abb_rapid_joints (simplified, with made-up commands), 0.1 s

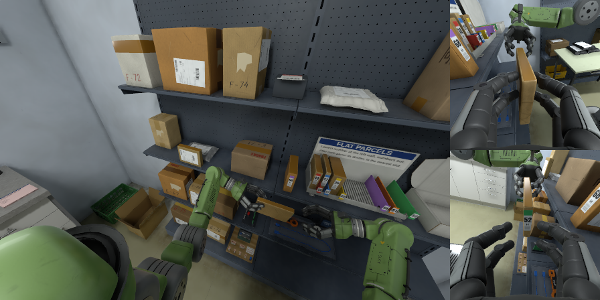R joints 19 21 27 51 124 -140 42, 582 -135 1050, 4 93 -36, 97 5 23, 40, tips 18 -28 147, 18 28 147, -18 28 147, -18 -28 146. L joints 11 23 21 56 124 -134 47, 579 55 1061, -4 -95 -30, -99 9 -14, 18, tips 18 17 147, 18 -17 147, -18 -17 146, -18 17 146. Torso joints 786. Base. Head 23 34. Camera 117 35 1651, 76 33 -56, 40 -92 0
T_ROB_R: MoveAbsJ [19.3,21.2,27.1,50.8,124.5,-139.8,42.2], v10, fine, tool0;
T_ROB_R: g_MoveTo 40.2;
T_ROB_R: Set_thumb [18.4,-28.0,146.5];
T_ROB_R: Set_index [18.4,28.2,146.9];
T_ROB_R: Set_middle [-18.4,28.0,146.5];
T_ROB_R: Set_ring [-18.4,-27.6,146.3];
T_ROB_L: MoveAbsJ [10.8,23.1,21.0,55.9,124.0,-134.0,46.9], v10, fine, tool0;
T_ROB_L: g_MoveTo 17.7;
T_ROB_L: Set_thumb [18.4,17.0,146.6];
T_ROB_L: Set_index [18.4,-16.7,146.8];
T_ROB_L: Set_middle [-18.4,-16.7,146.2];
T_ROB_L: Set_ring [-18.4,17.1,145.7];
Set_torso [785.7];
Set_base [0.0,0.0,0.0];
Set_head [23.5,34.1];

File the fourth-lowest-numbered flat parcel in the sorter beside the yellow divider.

T_ROB_R: MoveAbsJ [19.3,21.1,27.2,50.9,124.4,-139.8,42.3], v10, fine, tool0;
T_ROB_R: g_MoveTo 40.3;
T_ROB_R: Set_thumb [18.4,-27.8,146.5];
T_ROB_R: Set_index [18.4,28.3,146.8];
T_ROB_R: Set_middle [-18.4,28.2,146.5];
T_ROB_R: Set_ring [-18.4,-27.7,146.3];
T_ROB_L: MoveAbsJ [7.9,25.8,18.9,53.2,121.1,-134.2,43.4], v200, fine, tool0;
T_ROB_L: g_MoveTo 2.8;
T_ROB_L: Set_thumb [18.4,9.8,144.1];
T_ROB_L: Set_index [18.4,-5.2,142.6];
T_ROB_L: Set_middle [-18.4,-7.3,143.1];
T_ROB_L: Set_ring [-18.4,9.9,143.6];
Set_head [23.4,34.1];
